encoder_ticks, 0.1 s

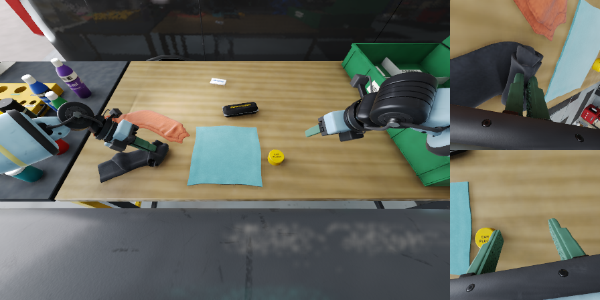R joints 114 69 -97 129 -114 70 54, 468 -287 140, 42 7 -91, 18 -98 1, 65. L joints 79 65 -72 101 -70 59 21, 465 258 46, 2 -64 -77, -2 -77 64, 6. Torso joints 440. Base. Head 0 58. Camera 164 0 517, 53 0 -85, 0 -100 0
3344,2829,948,3512,754,2846,2666,65,2945,2783,1228,3192,1255,2718,2284,6,440,0,0,2048,2049,2706

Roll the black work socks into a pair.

3344,2829,948,3511,754,2847,2666,65,2885,2801,1251,3158,1340,2667,2207,5,440,0,0,2048,2050,2706
